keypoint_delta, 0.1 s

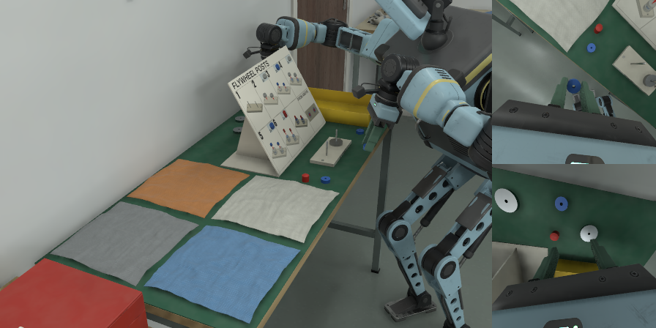R 66 646 1847, 1 100 1, 8 -1 100, 61. L 296 588 1230, -30 95 1, 3 0 100, 25. Base. Camera 721, -2 46 89, 100 4 0

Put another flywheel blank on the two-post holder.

R500502507497499500501499499 L500499500499500495500500505 B500500500
